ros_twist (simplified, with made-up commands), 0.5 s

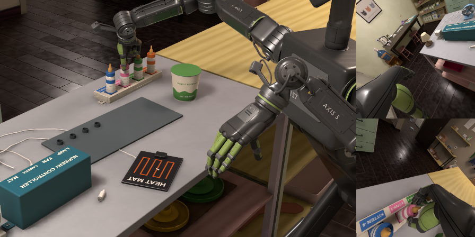R 369 -693 964, 0 0 -100, -49 -87 0, 38, tips 15 21 125, 23 74 125, 6 73 125, -10 42 58, -22 40 53. L 483 267 1154, 0 0 -100, -100 0 0, 96, tips 15 12 123, 21 -106 124, 4 -106 125, -13 -107 122, -28 -104 102. Base. Camera 1067 1164 1840, -39 -78 -48, -90 43 4

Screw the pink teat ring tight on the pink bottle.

right_twist: {linear: {x: 0.004, y: 0.001, z: -0.001}, angular: {x: 0.00, y: 0.00, z: 1.74}}
right_gripper: {position: 0.039}
right_thumb: {thumb_x: 0.000, thumb_y: 0.000, thumb_z: 0.000}
right_index: {index_x: 0.000, index_y: -0.001, index_z: 0.002}
right_middle: {middle_x: 0.002, middle_y: 0.000, middle_z: 0.000}
right_ring: {ring_x: 0.000, ring_y: 0.000, ring_z: 0.008}
right_little: {little_x: -0.001, little_y: 0.000, little_z: 0.005}
left_twist: {linear: {x: 0.000, y: -0.001, z: 0.000}, angular: {x: 0.00, y: 0.00, z: 0.00}}
left_gripper: {position: 0.096}
left_thumb: {thumb_x: 0.000, thumb_y: 0.000, thumb_z: 0.000}
left_index: {index_x: 0.000, index_y: 0.000, index_z: 0.000}
left_middle: {middle_x: 0.000, middle_y: 0.000, middle_z: 0.000}
left_ring: {ring_x: 0.000, ring_y: 0.000, ring_z: 0.000}
left_little: {little_x: 0.000, little_y: 0.000, little_z: 0.000}
cmd_vel: {linear: {x: 0.000, y: 0.000}, angular: {z: 0.000}}
